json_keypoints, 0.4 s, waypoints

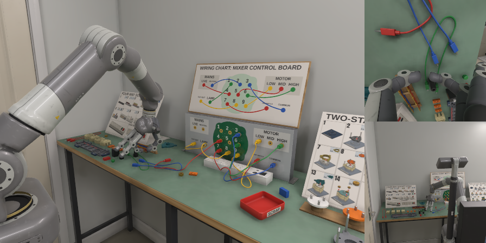R 617 262 38, -7 16 -99, -98 16 10, 16, tips 0 -21 158, 30 120 161, 0 18 160, -30 124 158. Base. Camera 47 -651 416, 65 73 -22, 75 -66 -1
{"arm": {"points": [625.8, 243.2, 156.2, 635.0, 259.0, 36.3, 599.7, 264.9, 39.7], "thumb": [0.0, -20.9, 158.1], "index": [30.3, 120.2, 161.1], "middle": [0.0, 18.3, 160.3], "ring": [-30.3, 123.6, 158.1]}, "base": [0.0, 0.0, 0.000]}

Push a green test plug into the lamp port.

{"arm": {"points": [619.4, 258.3, 131.0, 630.5, 273.8, 11.2, 595.0, 279.6, 14.1], "thumb": [0.0, -21.1, 158.7], "index": [30.3, 124.1, 157.6], "middle": [0.0, 18.4, 160.4], "ring": [-30.3, 125.0, 157.1]}, "base": [0.2, 0.0, 0.000]}
